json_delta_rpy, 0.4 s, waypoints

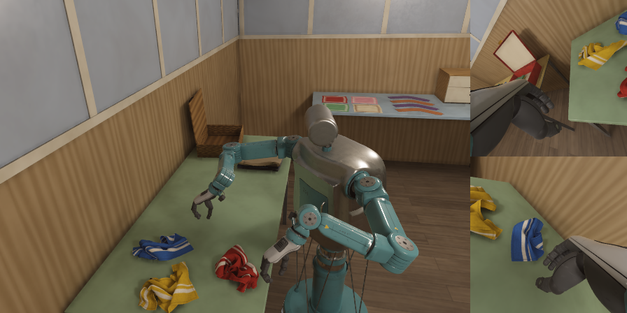R 585 -201 139, -1 0 -100, 82 -57 -1, 28, tips 15 26 125, 21 68 125, 4 68 125. L 544 330 233, 1 0 -100, -100 0 -1, 29, tips 15 -25 124, 21 -69 125, 4 -69 125. Base. Camera 995 1028 1040, -38 -82 -43, -90 44 -3

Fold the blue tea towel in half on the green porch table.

{"right": {"position": {"x": 83.3, "y": 21.3, "z": -54.9}, "rotation": {"roll": -0.2, "pitch": -0.5, "yaw": -18.8}, "thumb": {"thumb_x": -0.1, "thumb_y": 0.0, "thumb_z": 0.0}, "index": {"index_x": 0.0, "index_y": 0.5, "index_z": 0.8}, "middle": {"middle_x": 0.0, "middle_y": -0.1, "middle_z": 0.0}}, "left": {"position": {"x": 0.0, "y": 0.2, "z": -0.1}, "thumb": {"thumb_x": 0.0, "thumb_y": 0.9, "thumb_z": 0.4}, "index": {"index_x": 0.0, "index_y": 0.3, "index_z": 0.2}, "middle": {"middle_x": 0.0, "middle_y": -0.6, "middle_z": 0.2}}, "base": {"forward": -0.1, "left": 0.0, "turn_left": 0.0}}
